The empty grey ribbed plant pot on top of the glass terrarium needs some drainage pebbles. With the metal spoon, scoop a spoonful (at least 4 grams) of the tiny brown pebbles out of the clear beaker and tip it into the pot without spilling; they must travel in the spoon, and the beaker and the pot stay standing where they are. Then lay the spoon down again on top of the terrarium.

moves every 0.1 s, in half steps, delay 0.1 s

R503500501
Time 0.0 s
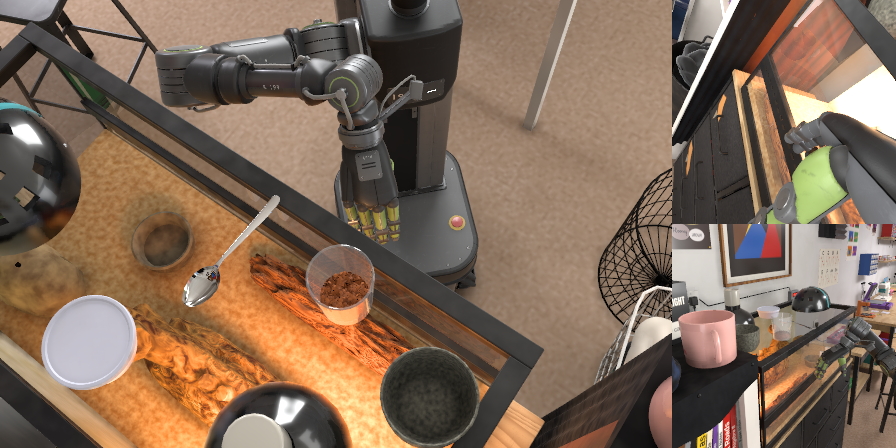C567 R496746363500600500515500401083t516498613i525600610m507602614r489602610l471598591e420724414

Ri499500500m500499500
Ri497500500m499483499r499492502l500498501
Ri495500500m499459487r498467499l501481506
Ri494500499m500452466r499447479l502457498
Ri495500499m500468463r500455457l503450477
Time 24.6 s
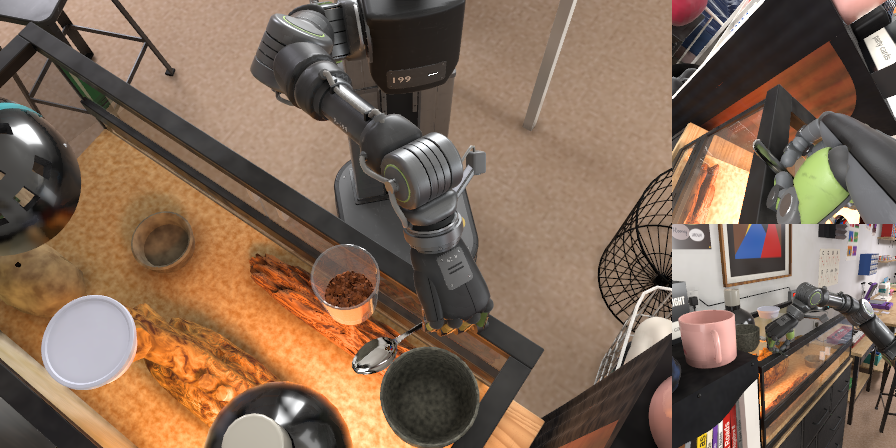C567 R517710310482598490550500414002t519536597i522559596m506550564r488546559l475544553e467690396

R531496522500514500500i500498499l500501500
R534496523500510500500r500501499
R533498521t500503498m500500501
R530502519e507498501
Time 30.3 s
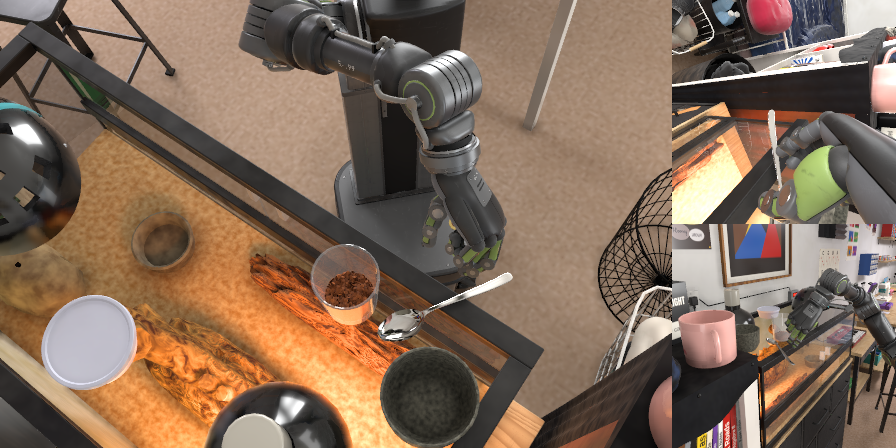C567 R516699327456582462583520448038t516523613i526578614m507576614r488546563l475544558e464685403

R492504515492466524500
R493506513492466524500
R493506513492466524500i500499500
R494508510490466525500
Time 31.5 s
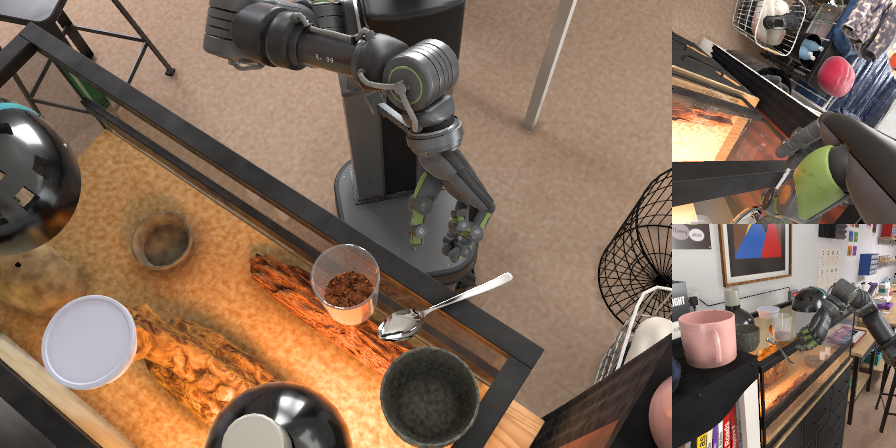C567 R512703330464548420582557498036t516524613i526576614m507576614r488546563l475544558e450687406

R504510503486470525500
R505512502486470525500
R505512502486470525500
R506512499484470526500
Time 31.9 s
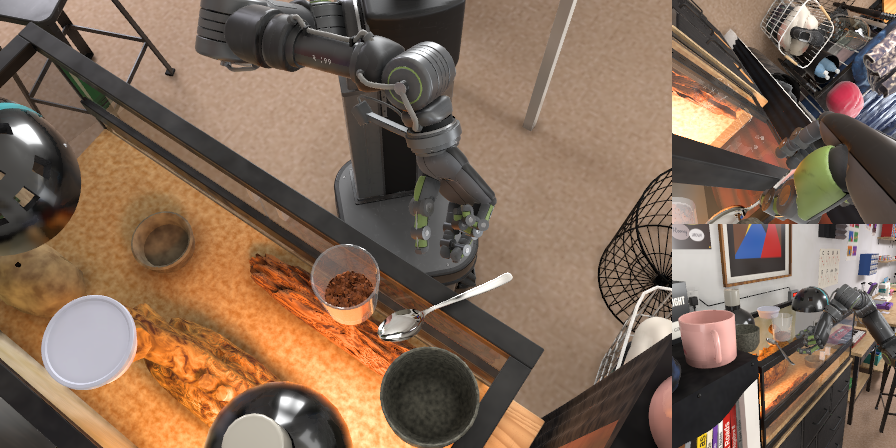C567 R513704330475534409571570507036t516524613i526576614m507576614r488546563l475544558e447688407

R508512498484470526500
R511512499484472526500
R511512499484472526500
R513512498481472525500
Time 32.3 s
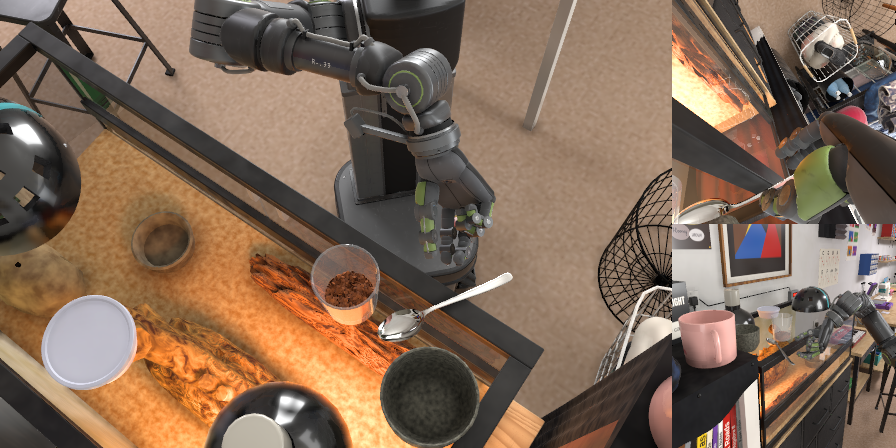C567 R515707329489521403555582511036t516524613i526576614m507576614r488546563l475544558e444689407

R513510498481472525500e487512496
R513512498482472527500
R513512498482472527500
R513512500479474526500
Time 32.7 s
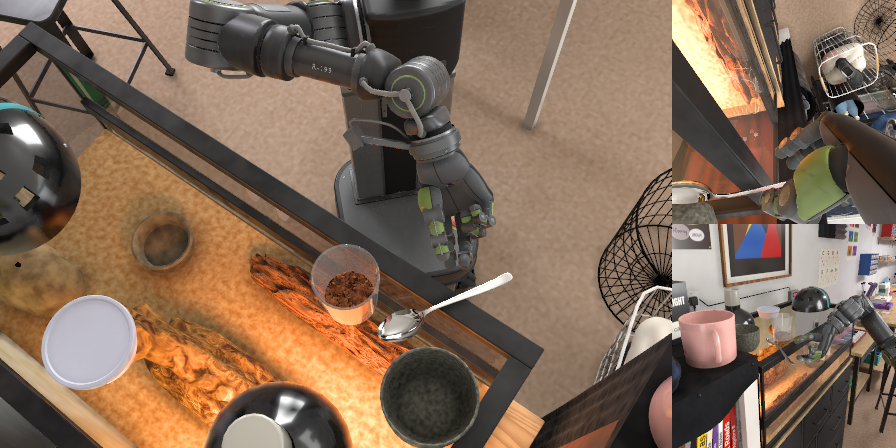C567 R517709329505508400538592510036t516524613i526576614m507576614r488546563l475544558e442691407

R514510502479474526500
R515510504480474528500
R514510502480476528500
R514510502479476529500
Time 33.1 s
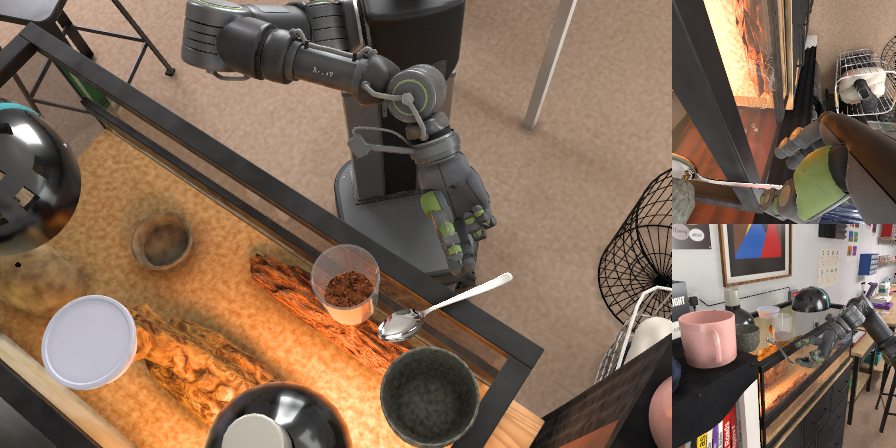C567 R520711329522497403520598502036t516524613i526576614m507576614r488546563l475544558e441692407

R515508504478476527500
R516510505478476527500
R517510507478476527500
R514508506482482522500e494506496
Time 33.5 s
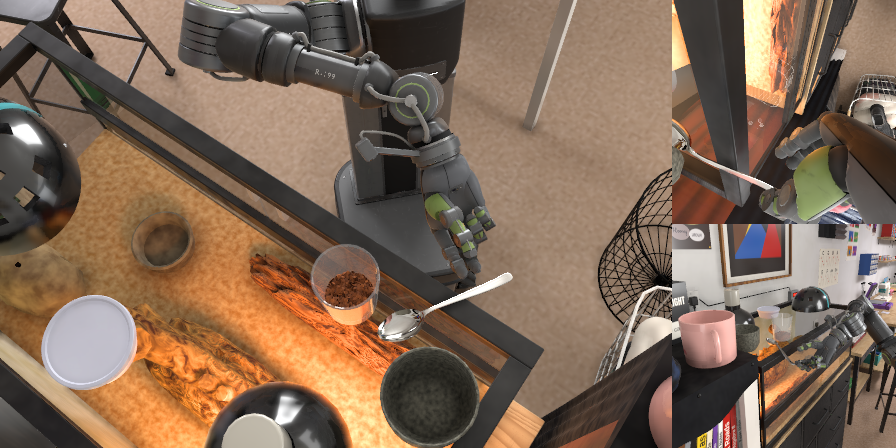C567 R523712329539489409503599489036t516524613i526576614m507576614r488546563l475544558e439692407

hold
R504500503497498504500
hold
hold
R508498489t500505500i500499500m500495500
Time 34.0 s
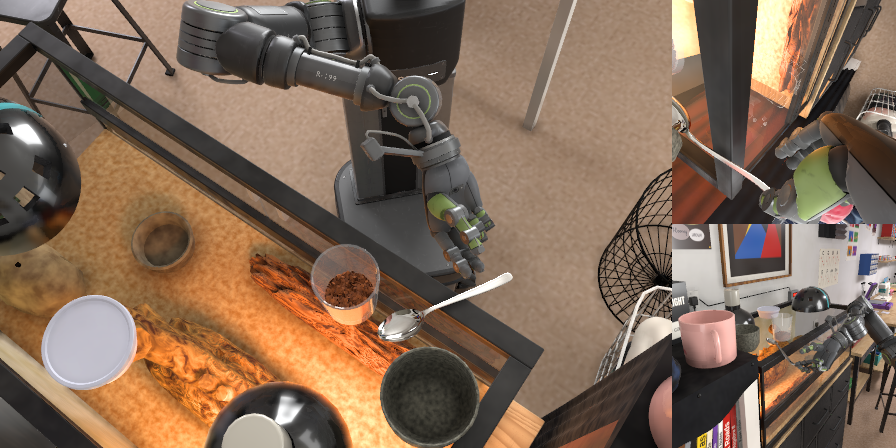C567 R524713330545486412496598483036t516524613i526576614m507576614r488546563l475544558e439693407

R513496478501500502500
R519496470i500499500
R521496470502498504500i500499500
R519494470502498504500i500499500
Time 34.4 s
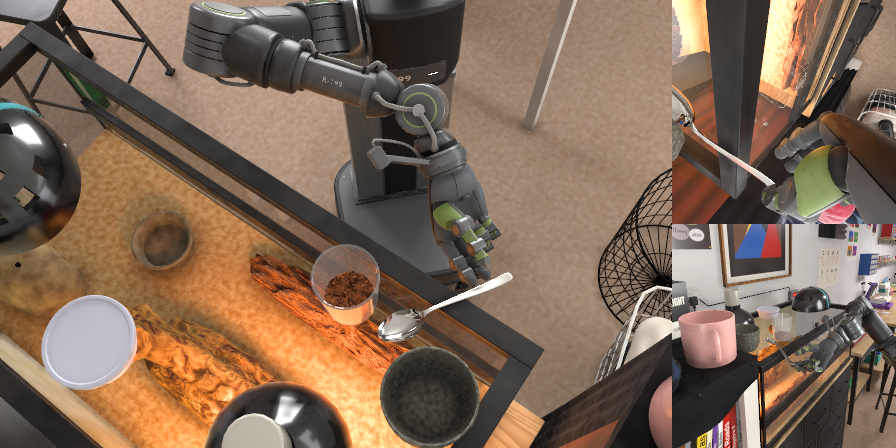C567 R526713326545487412495598483029t516528613i526575614m507572614r488546563l475544558e441692405

R518494473i500499500
R513496485i500499500
Ri500499500
Rt500504499i500502500m500498499
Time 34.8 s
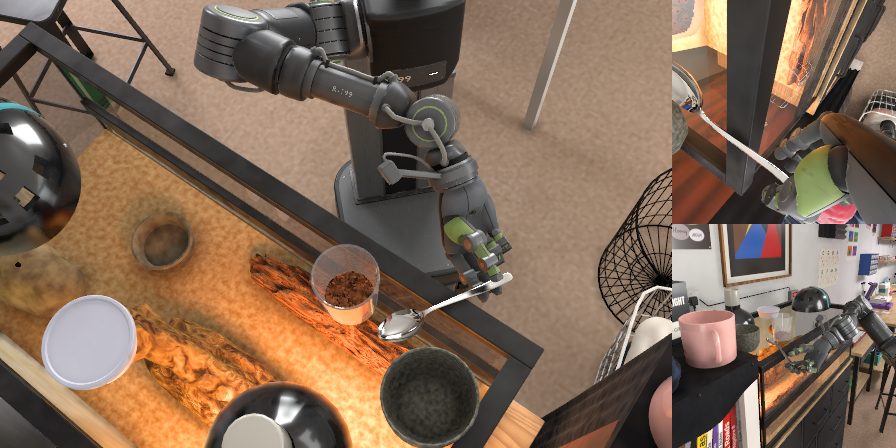C567 R529712321546489412494599484028t516529613i526574614m507571614r488546563l475544558e446691403

Rt501513496i499497500m500493498r500500499l500500499
Rt500504500i500499500m500496500r500500501l499500500
Ri500498500m500497501
Rt499498502i500495500m500498501l500500501
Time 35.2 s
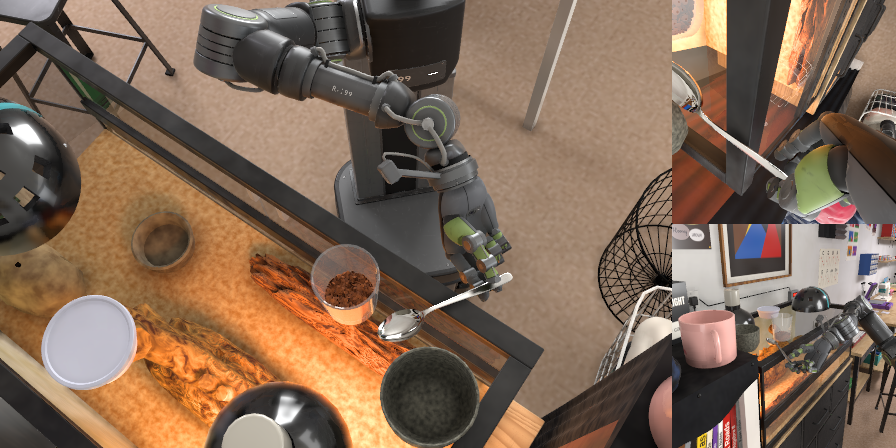C567 R529712321546488412494599484018t517536612i525573614m507567614r488546563l474544557e446691403

Rt500501501i500495499m500496500
Rt500503500i500495499m500495500
Rt500504500m500495500
Rt500504500i500501500m500495500
